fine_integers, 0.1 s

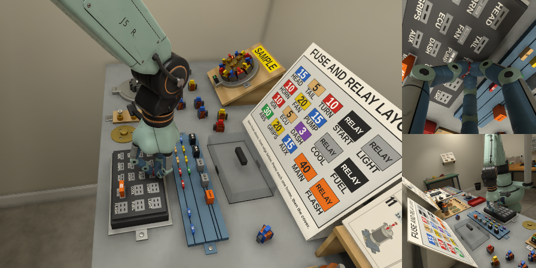R 371 221 54, -7 1 -100, 99 -9 -7, 0, tips 0 -8 144, 4 5 144, -5 5 143. Base. Camera 311 -172 520, 29 69 -66, 95 -31 9
37081,22051,5375,-22784,-20849,721,0,0,-847,14394,424,472,14382,-475,471,14347,0,0,0

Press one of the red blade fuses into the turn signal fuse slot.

37112,22022,4119,-22784,-20851,762,4903,0,2381,11762,-3212,-1883,9907,3169,-1818,10088,-22,-18,-1
